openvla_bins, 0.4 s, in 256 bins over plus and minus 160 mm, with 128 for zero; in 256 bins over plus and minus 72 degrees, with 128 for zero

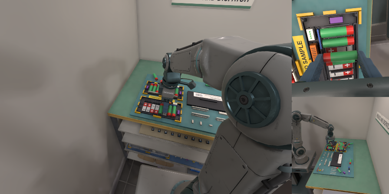R 100 40 599, -2 75 66, -26 63 -73, 64. Base. Camera 515, 0 -70 -72

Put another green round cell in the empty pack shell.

128 133 133 128 128 128 128 128 128 128
